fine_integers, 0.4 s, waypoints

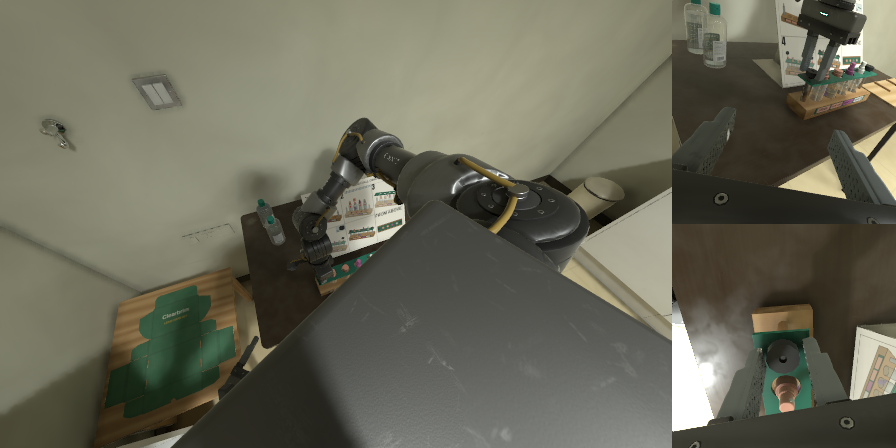R 366 -232 109, 0 0 -100, 97 -24 0, 34. L 295 23 147, 47 -86 -22, -88 -48 0, 83. Base. Head -44 54. Camera 102 -51 864, 42 -41 -81, -70 -72 0
36646,-23199,10910,24773,19307,-9,3444,29451,2312,14738,17666,-10469,14083,8287,0,0,0,-7706,9497

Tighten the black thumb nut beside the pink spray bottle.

36637,-23156,10922,14007,28109,-28,3444,29477,2379,14765,17666,-10469,14083,8287,-8,-5,1,-7682,9490
